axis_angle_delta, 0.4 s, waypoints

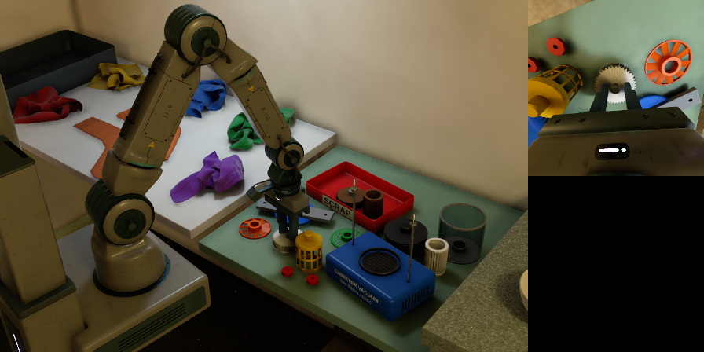R 430 -100 814, 0 -1 -100, 7 100 0, 29. Base. Camera -426 -1059 1792, 54 65 -54, 75 -66 -5

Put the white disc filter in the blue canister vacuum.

position: 0.0 0.0 0.1; gripper: 1.0
base: 0.0 0.0 0.0
